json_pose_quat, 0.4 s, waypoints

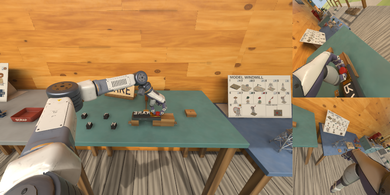R 537 -198 332, 0 0 -100, 100 0 0, 96, tips 15 -12 123, 21 106 124, 4 106 125, -13 107 122, -28 104 102. L 589 405 78, 0 1 -100, -67 75 1, 18, tips 16 -31 124, 24 -64 125, 6 -64 125, -10 -42 56, -22 -41 51. Head 42 28. Camera 117 62 482, 65 59 -47, 67 -74 0
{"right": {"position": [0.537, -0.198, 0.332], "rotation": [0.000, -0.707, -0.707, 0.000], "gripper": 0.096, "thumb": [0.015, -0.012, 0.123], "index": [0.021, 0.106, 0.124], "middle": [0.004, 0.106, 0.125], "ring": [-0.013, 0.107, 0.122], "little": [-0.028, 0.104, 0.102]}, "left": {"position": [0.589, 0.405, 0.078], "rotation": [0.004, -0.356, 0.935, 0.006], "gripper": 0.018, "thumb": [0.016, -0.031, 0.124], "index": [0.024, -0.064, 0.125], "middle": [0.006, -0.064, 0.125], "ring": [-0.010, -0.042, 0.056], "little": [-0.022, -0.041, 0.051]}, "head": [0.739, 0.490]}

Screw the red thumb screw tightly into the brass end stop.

{"right": {"position": [0.538, -0.198, 0.332]}, "left": {"position": [0.590, 0.405, 0.079], "rotation": [-0.001, 0.074, 0.997, 0.000], "gripper": 0.003, "thumb": [0.015, -0.049, 0.118], "index": [0.022, -0.056, 0.123], "middle": [0.006, -0.054, 0.121]}}
